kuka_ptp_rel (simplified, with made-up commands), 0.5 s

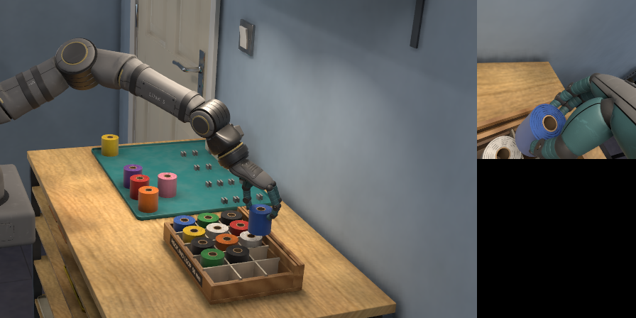R joints -4 57 -57 72 57 37 3, 598 -297 139, 17 12 -98, 55 -84 -1, 42, tips 13 11 105, 18 66 105, 4 65 106. Torso joints 572. Base. Camera -61 -1634 803, 38 85 -35, 92 -39 7

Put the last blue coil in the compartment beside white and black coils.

PTP_REL {A1 1.45, A2 1.39, A3 1.68, A4 -0.22, A5 0.87, A6 -2.04, A7 -0.86}
GRIP(27.1)
